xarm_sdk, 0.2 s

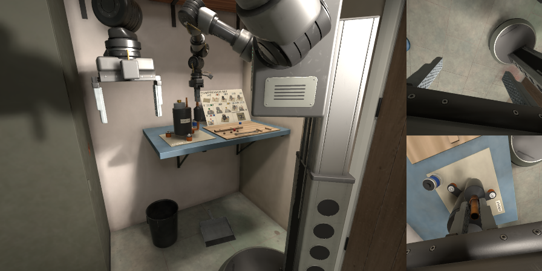R 439 -439 240, 0 0 -100, -54 84 0, 20. L 401 300 283, 0 0 -100, -73 -69 0, 110. Base. Camera 145 687 356, 22 -93 -28, -97 -22 -3
right.set_servo_cartesian([439.5, -438.8, 239.6, -179.9, 0.2, -147.1])
right.set_gripper_position(154)
left.set_servo_cartesian([401.4, 299.8, 283.5, 179.9, -0.2, -46.7])
left.set_gripper_position(850)
base.move(0.0, 0.0, 0.0)

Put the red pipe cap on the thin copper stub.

right.set_servo_cartesian([440.0, -438.8, 243.2, -179.9, 0.2, -147.1])
left.set_servo_cartesian([401.6, 299.7, 283.3, 179.9, -0.2, -46.7])
